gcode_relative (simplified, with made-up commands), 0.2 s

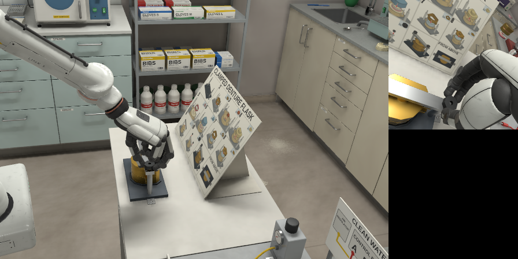R 518 -9 129, 0 0 -100, 93 -36 0, 21, tips 22 46 176, 34 88 178, 8 89 178, -14 61 79, -31 60 72. Base. Camera 225 -909 824, 37 77 -52, 91 -40 6

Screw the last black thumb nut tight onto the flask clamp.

G91 G1 X0.7 Y0.8 Z0.0 A-0.2 B0.3 C-12.6 S5.9
